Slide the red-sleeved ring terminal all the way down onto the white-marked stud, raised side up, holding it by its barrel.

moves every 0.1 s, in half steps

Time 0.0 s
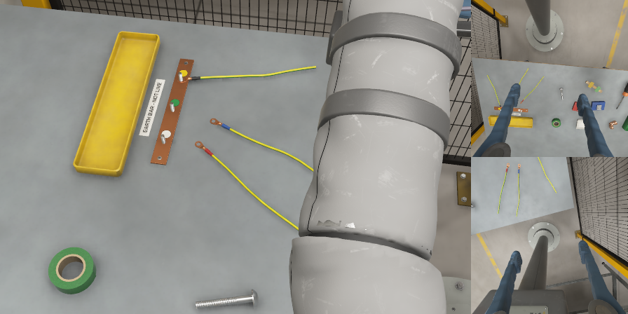C556 R568631404500600500524500597124e594587480 L530630340500600500477500403124e520590261

L500500500500500500460
L495504506500492500460
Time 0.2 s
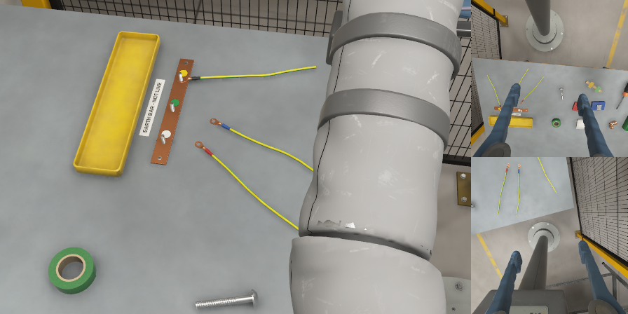C556 R568631404500600500524500597124e594587480 L530630340500600500477500403124e520590261

L484512516500478497460
L470526532500458494500
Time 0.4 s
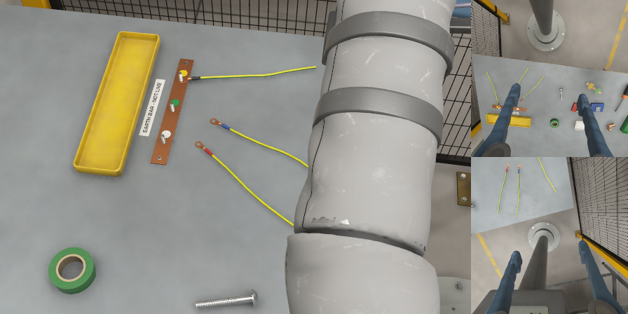C556 R568631404500600500524500597124e594587480 L529631342501600500483500401117e519590262

L456538546499438492500
L444552560501420490460
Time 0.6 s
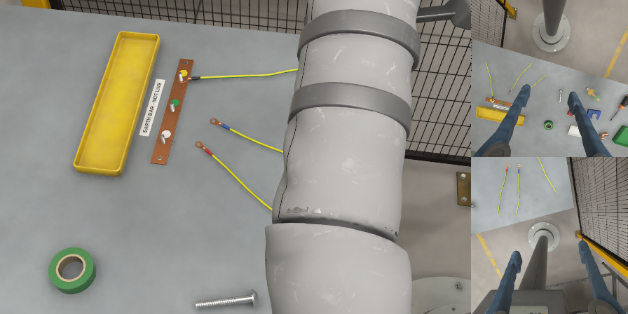C556 R568631404500600500524500597124e594587480 L525635346504600500502500400079e518592265

L435562568502406488460
L430572574503398490460
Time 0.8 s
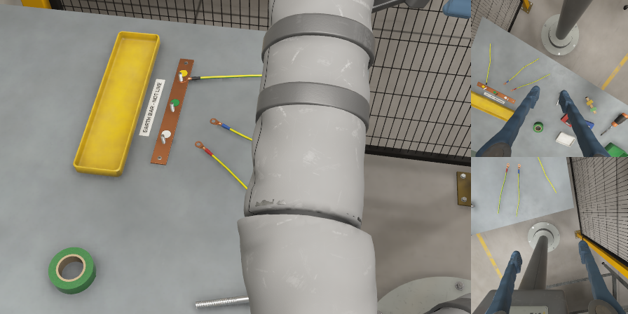C556 R568631404500600500524500597124e594587480 L520640351507600502529500404038e515596269

L429576576505394491468e477582546
L430580574508392491500
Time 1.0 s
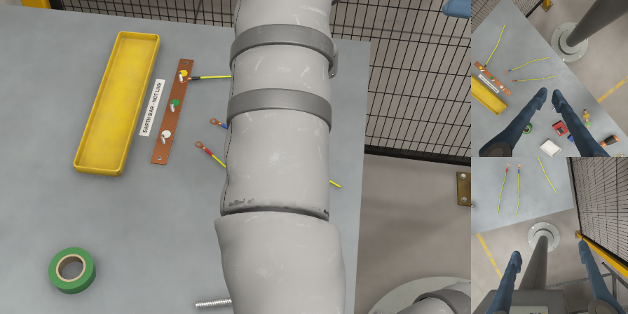C556 R568631404500600500524500597124e594587480 L514646358509599505556499417012e513602273

L431582573511392493500
L432586571512392495500
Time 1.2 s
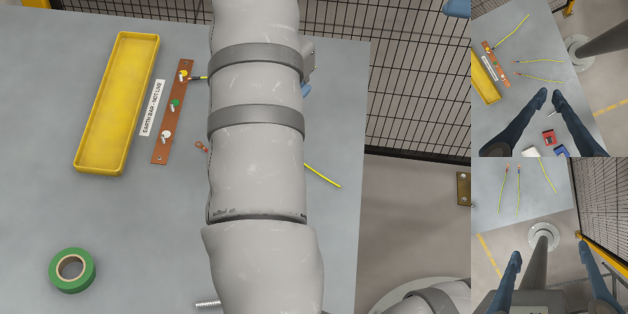C556 R568631404500600500524500597124e594587480 L508653363509599510578499438012e512609276

L434588570511392496500
L435592568513390497500
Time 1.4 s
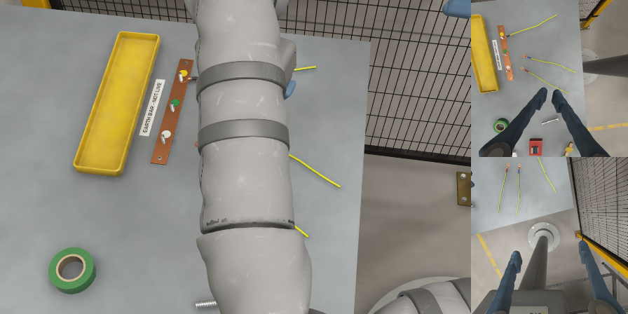C556 R568631404500600500524500597124e594587480 L503660369507599515594499465012e511617279

L435596565514390499500e510604529
L439600561516390503500e515608528
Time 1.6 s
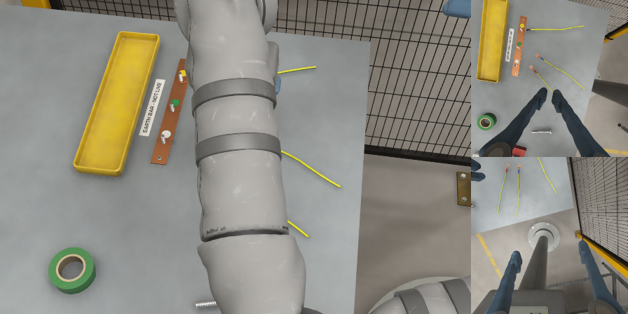C556 R568631404500600500524500597124e594587480 L498668375502598520600499495012e512624282

L442604556515392504500e520602530
L450602547513398506500e518574523
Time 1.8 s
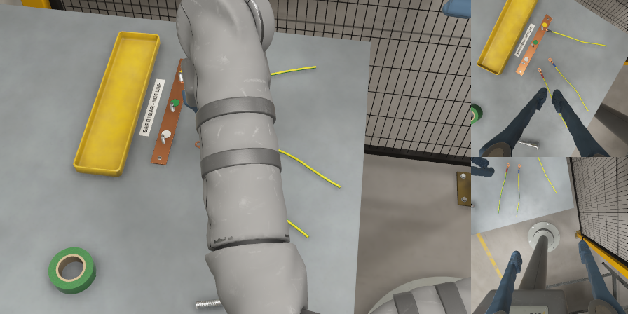C556 R568631404500600500524500597124e594587480 L493677379495597523597499526012e513633284

L459596539512406507500e511546517
L470584527509420508500e505522509
